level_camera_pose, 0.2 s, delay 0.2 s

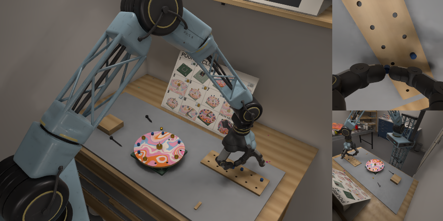R 275 846 800, 1 100 1, 93 -1 36, 4, tips 0 -15 159, 30 109 170, 0 12 160, -30 108 169. Camera 1778, 1 59 80, 100 -2 0
R569712450501600501593499536004t500500500i500500500m500500500r500500500

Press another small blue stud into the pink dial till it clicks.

R548708461500600500593500536000t500513492i500496502m500481488r500490505
